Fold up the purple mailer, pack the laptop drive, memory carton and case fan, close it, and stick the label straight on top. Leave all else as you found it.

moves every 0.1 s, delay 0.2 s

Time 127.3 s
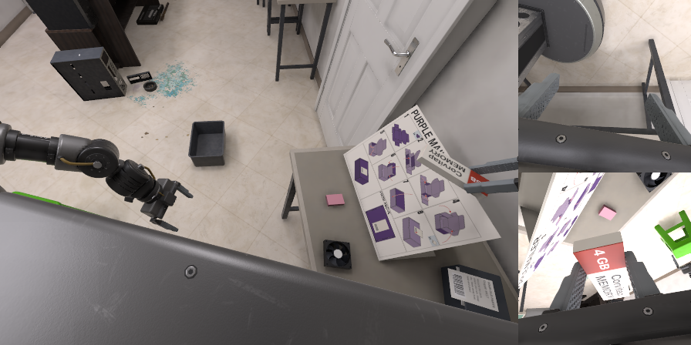C560 R612606307455585528438492422048e657546227 L435674313539591490525500597108e361570310

B492501424
B492501421
R500500499 B492501419
R500500499 B491501417
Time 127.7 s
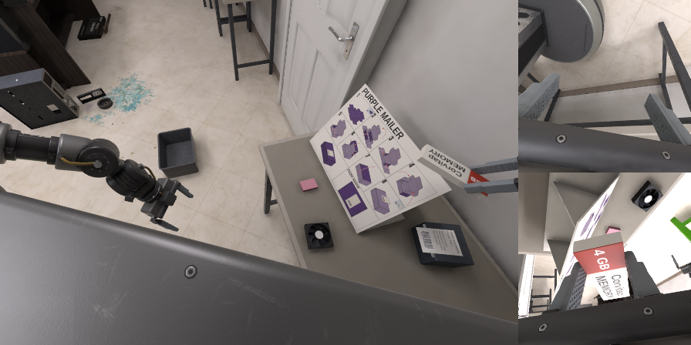C560 R612606307455585528438492422048e657546227 L435673313539591490525500597108e361570310

B491501416
B491501414
R500499499 B491501413
L500500500 B491501412
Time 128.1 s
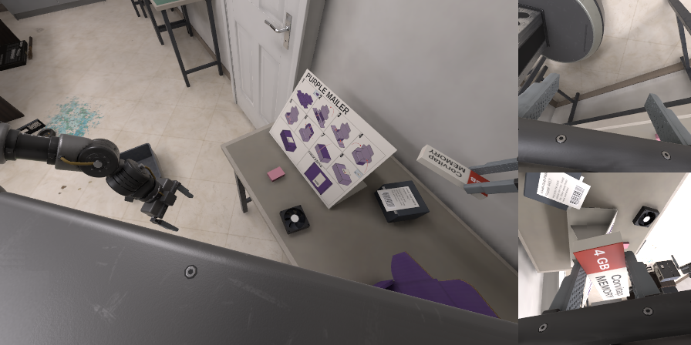C560 R612606307454585528438492422048e656546227 L435673313539591490525500597108e361570310

B491501413
B491501414
B491501416
B492501419
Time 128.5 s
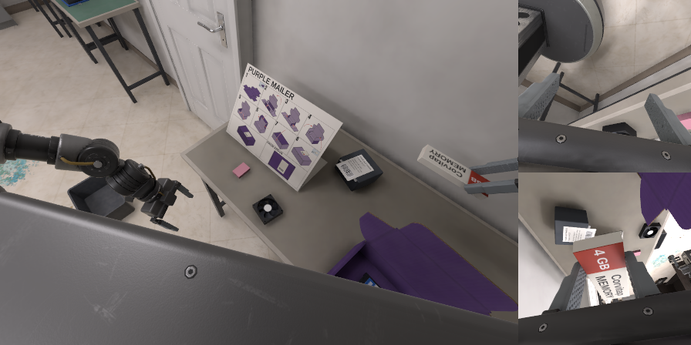C560 R612606307454585528438492422048e657546227 L435673313539591490525500597108e361570310

B492501421
B492501423
B492501427
B493501433
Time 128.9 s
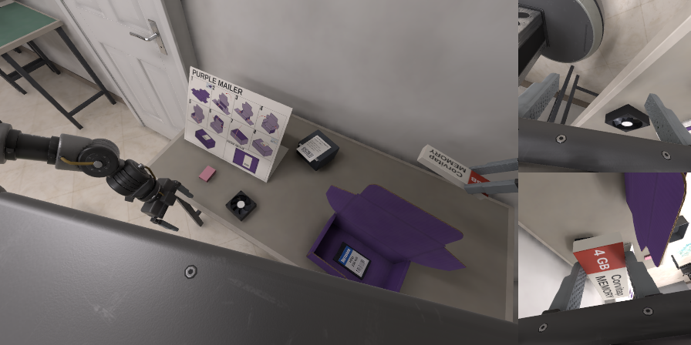C560 R612606307454585528438493422048e657546227 L435673313539591490525500597108e361570310

R499500500 B494501436
L499500500 B494501441
B495501445
B495501453
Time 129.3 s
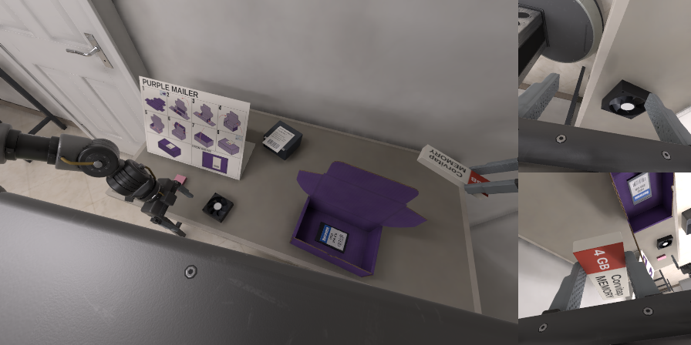C560 R612606307454584528438493422048e656546227 L435673313539591490525500597108e361570310

R499499500 B496501458
R499499501 B496500464
L499500499 B497500470
B498500477
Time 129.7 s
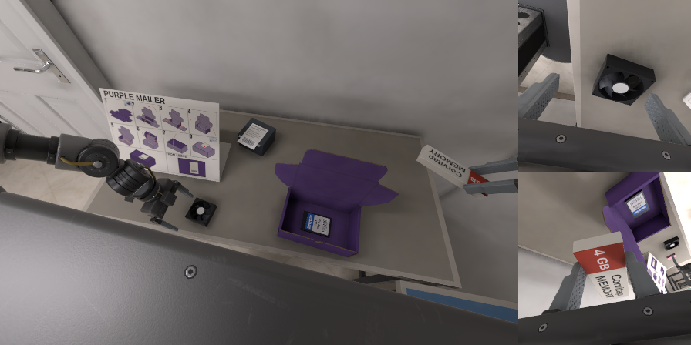C560 R612606307454585528438492422048e657546227 L435673313539591490525500597108e361570310

B499500484
R499500501 L499500500 B499500490
hold
hold
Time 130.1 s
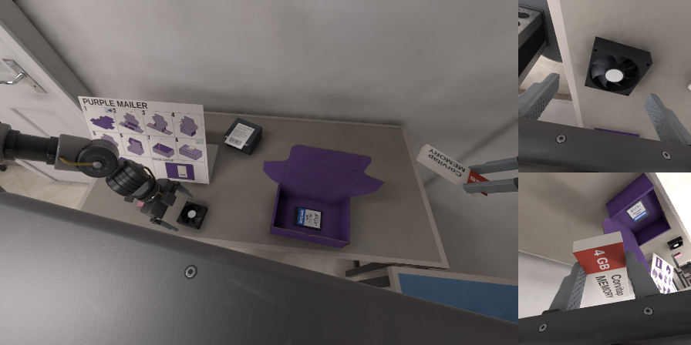C560 R612606307454585528438493422048e657546227 L435673313539591490525500597108e361570310

hold
hold
hold
R484515496500495499500
R467530491501490497500
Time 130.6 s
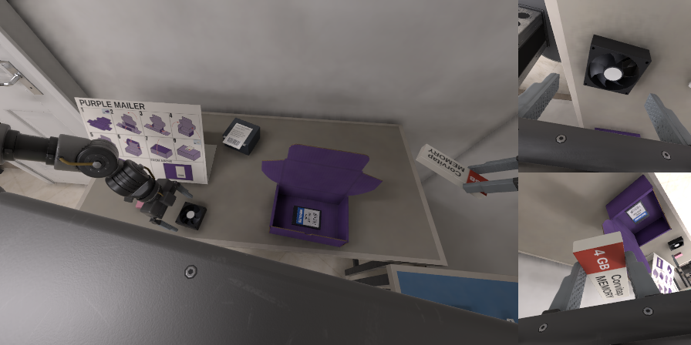C560 R612606307455585528438493422048e657546227 L435673313539591490525500597108e361570310

R455540488501486496500
R455539489501486497500
R455539488500486497500
R456539488501487497500
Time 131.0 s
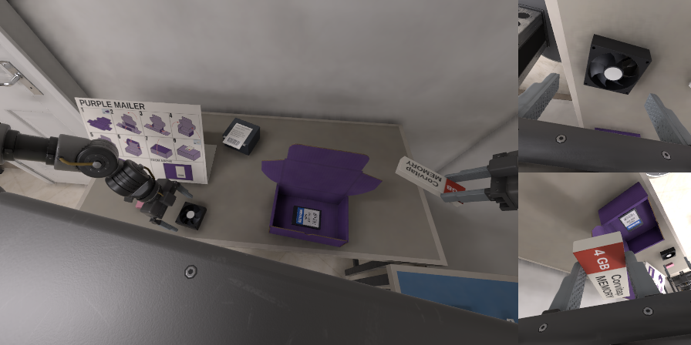C560 R602615305455586524447495416048e656548232 L435673313539591490525500597108e360570310

R456539488501487496500
R456540488501487496500e489517542
R456539491500487497500
R456538497501489498500
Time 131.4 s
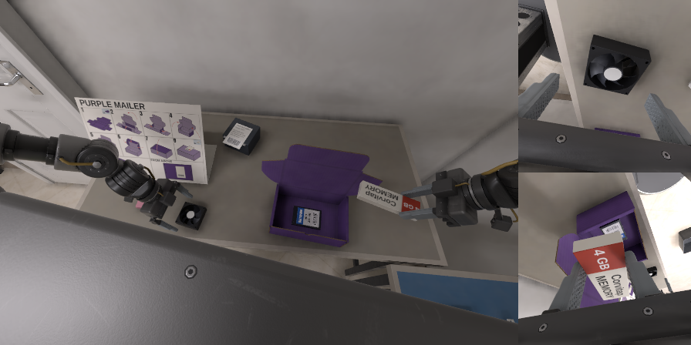C560 R585630301455588516462498407048e655554244 L435673313539591490525500597108e361570310

R458537505501492498500
R458536511501494498500
R459534519500496499500
R460534524e467527544
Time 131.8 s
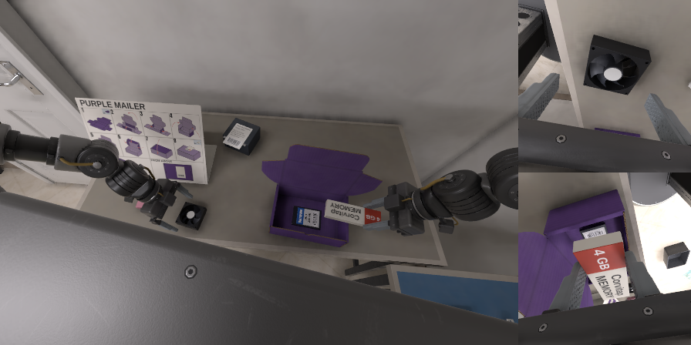C560 R568645299456589510477499403048e648563262 L435674313539591490525500597108e361570310

R464537527e466527538
R469537525
R481526516
hold
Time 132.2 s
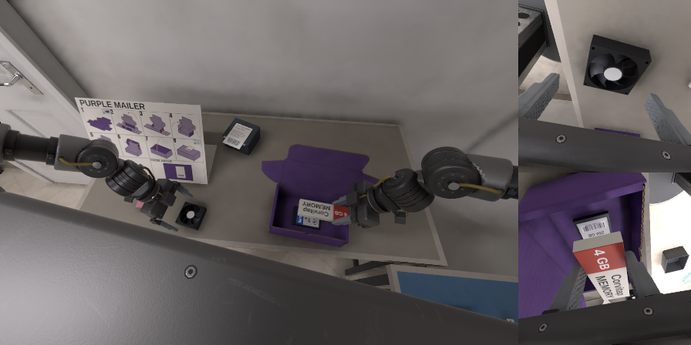C560 R553659307457590508481499402048e636574279 L435673313539591490525500597108e361570310

hold
hold
hold
hold
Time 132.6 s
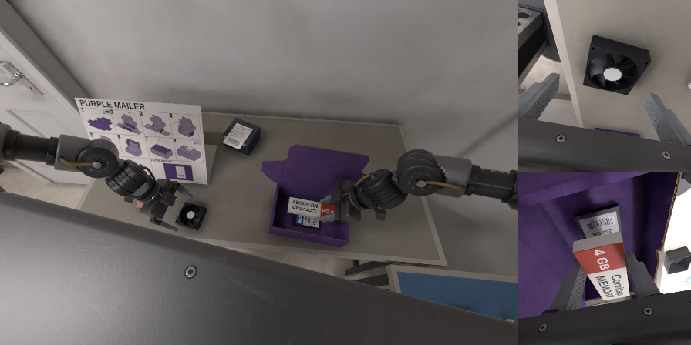C560 R548666311457590508480500402048e630579283 L435674313539591490525500597108e361570310

R500499500
hold
hold
hold
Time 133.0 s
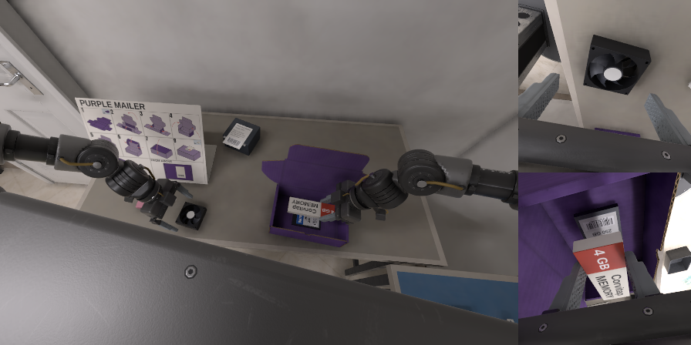C560 R548665311457590508480500402048e630579283 L435674313539591490525500597108e361570310

hold
R500515500
R500531500
R500542499
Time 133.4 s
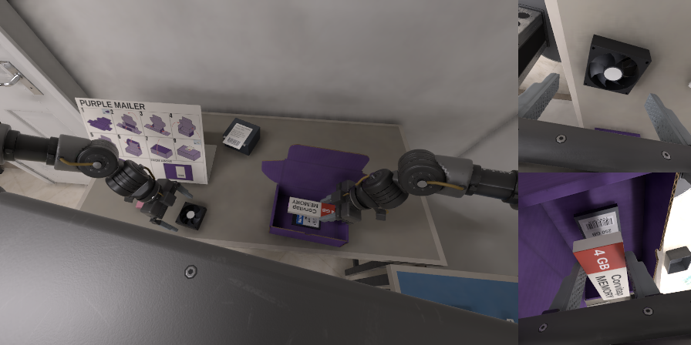C560 R548666311457590508480500402048e630579283 L435674313539591490525500597108e361570310

R501540500
R501530499
R500518499
R500508500
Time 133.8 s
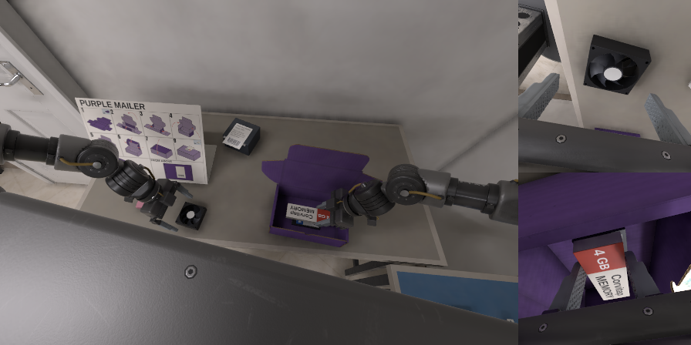C560 R548680311457590508480499402048e627588281 L435674313539591490525500597108e361570310

R500504500501500500519
hold
R500501499500500500500
R500500500
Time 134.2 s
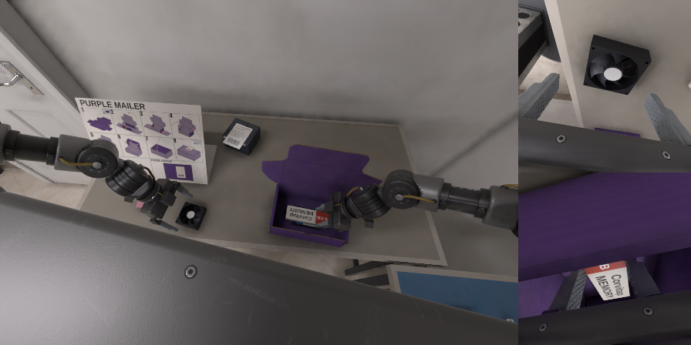C560 R548684311457590509480500402048e626591280 L435674313539591490525500597108e361570310

hold
hold
hold
hold
R500479500e505485505
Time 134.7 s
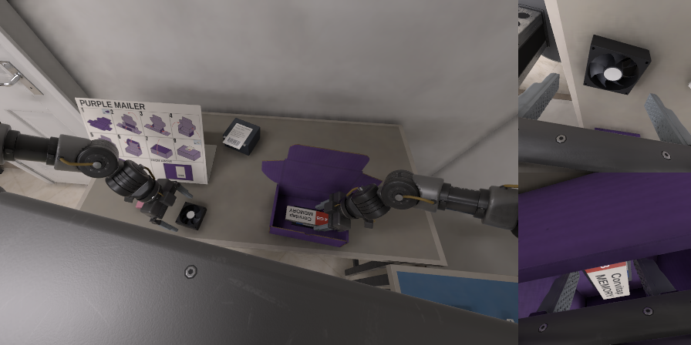C560 R548684311457590509480500402067e626591280 L435674313539591490525500597108e361570310

R501459500
R502447500
R505450496500500499495
R516464488499500497500
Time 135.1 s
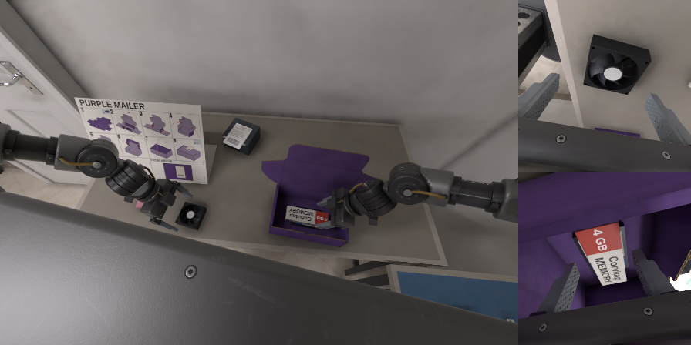C560 R548674311457590509480500402067e628586282 L435673313539591490525500597108e361570310

R529481479499500495495
R540494471498500494500e524483476
R545499468498500494495
R546500467498500493500
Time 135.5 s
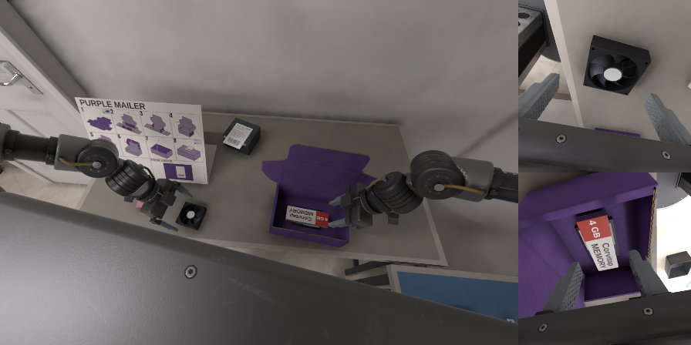C560 R555662306461592508480500402059e635576279 L435673313539591490525500597108e361570310

R546501467498500493495
R545501467498500492500
R542501469498499493495
R529500479499499495500
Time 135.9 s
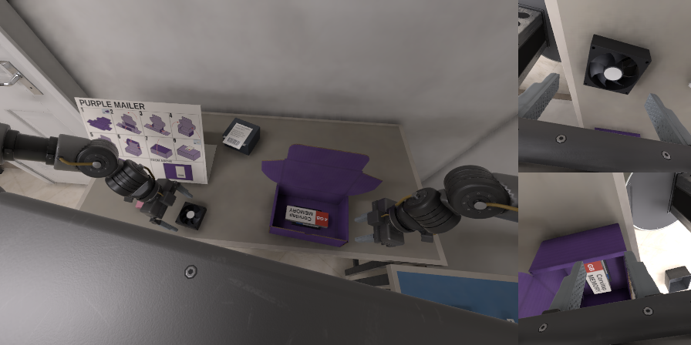C560 R573662293469595506480500402049e644571267 L435673313539591490525500597108e361570310

R513500491500500498495
hold
R499500501500500500495
hold
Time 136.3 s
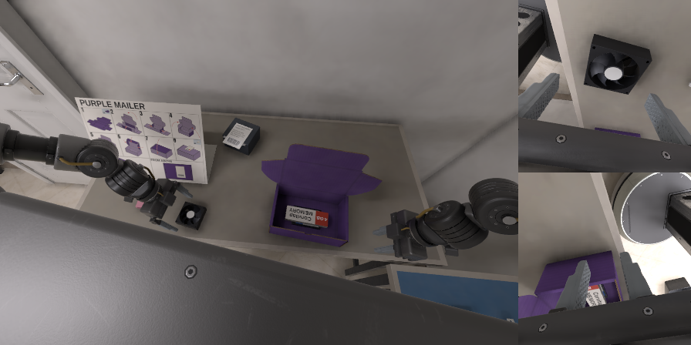C560 R582662286474597505480500402039e649569257 L435673313539591490525500597108e360570310

R500500500500500500496
L503506502500501500500
L506518506500503500500
L507526508500504500500
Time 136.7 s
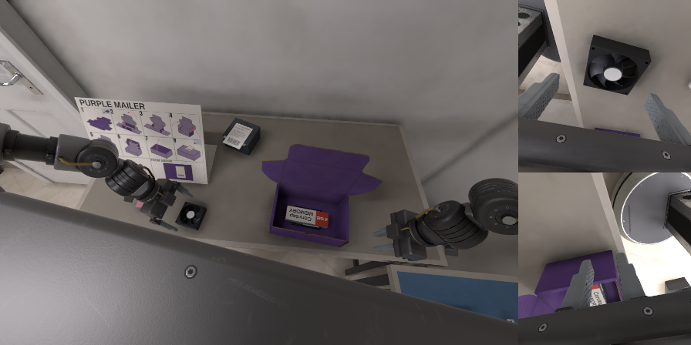C560 R582662286475597505480500402030e649569256 L435673313539591490525500597108e361570310

L505526506
L502522503
L500520500
L499515499
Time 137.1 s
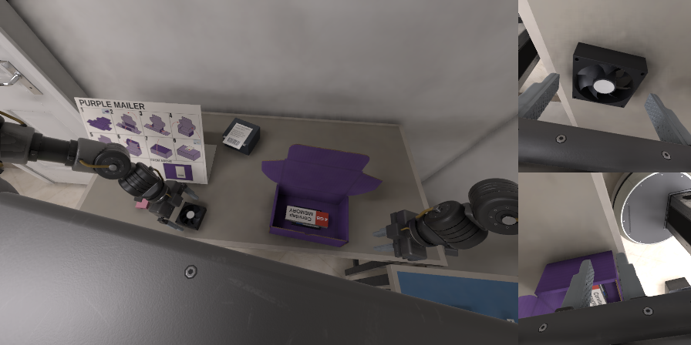C560 R582662286475597505480500402030e649569256 L437682315539591488529500596108e365575313

L500508499
hold
hold
L500500500500500500495
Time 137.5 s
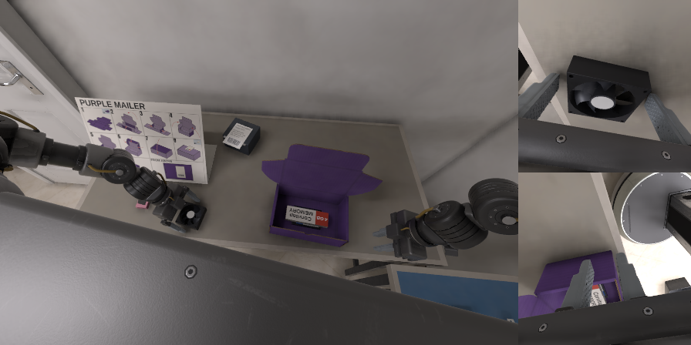C560 R582662286475597505480500402030e649569256 L437687315539591488529500596108e367579315

hold
hold
L500499499500500500495
hold
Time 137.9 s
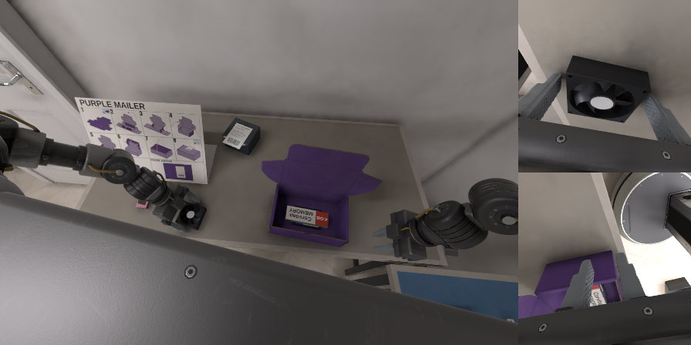C560 R582662286475597505480500402030e649569256 L437687315539591488529500596103e367579315

L500500500500500500495
hold
L500500500500500500495
hold
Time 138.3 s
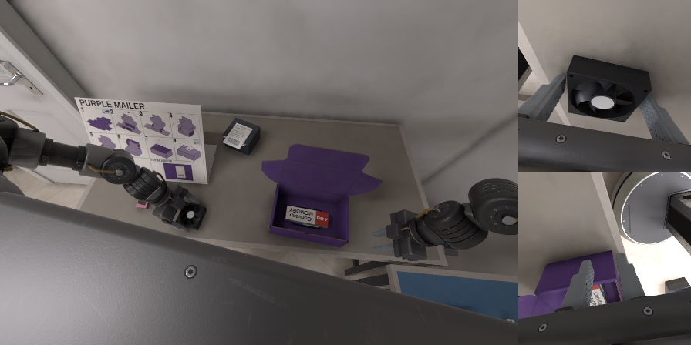C560 R582662286475597505480500402030e649569256 L437687315539591488529500596092e367579314

L500500500500500500495
L500500500
L500500500500500500495
hold
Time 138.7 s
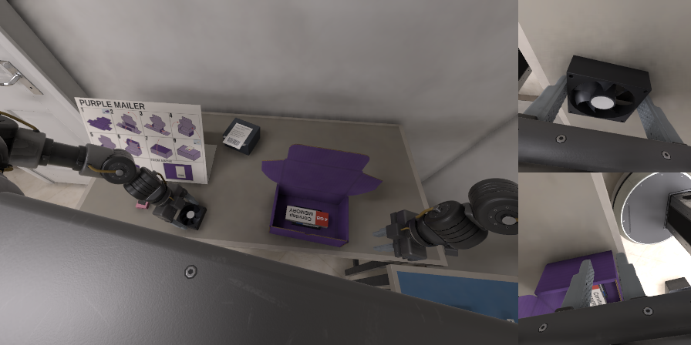C560 R582662286475597505480500402030e649569256 L437687315539591488529500596082e367579315

L500500500500500500495
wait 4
L500481500
L500461500
L502447500e484468494
